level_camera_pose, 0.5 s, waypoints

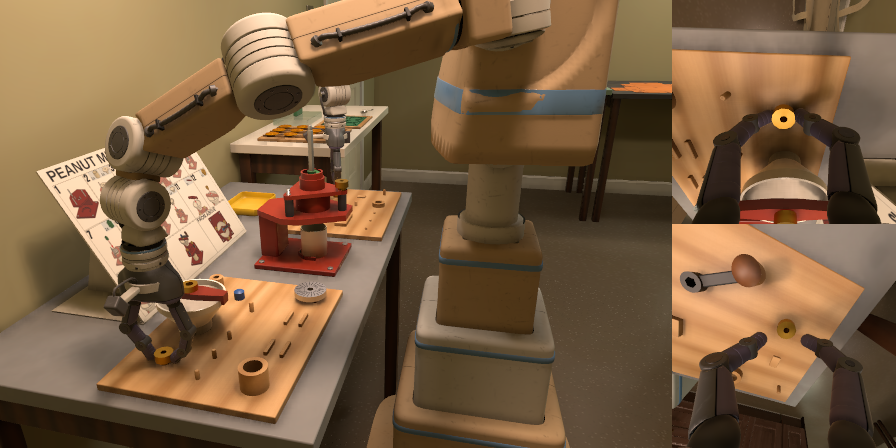R -10 412 1379, -1 100 0, -12 0 99, 39, tips 0 -28 146, 0 28 147. L -264 447 628, 0 100 1, -98 0 19, 22, tips 0 19 146, 0 -19 146. Base. Camera 478, -1 37 93, 100 2 0
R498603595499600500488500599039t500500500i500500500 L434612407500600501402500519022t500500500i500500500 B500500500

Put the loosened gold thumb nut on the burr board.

R498603595499600500488500599040i500501500 L434612407500600501402500519028t500505500i500495500
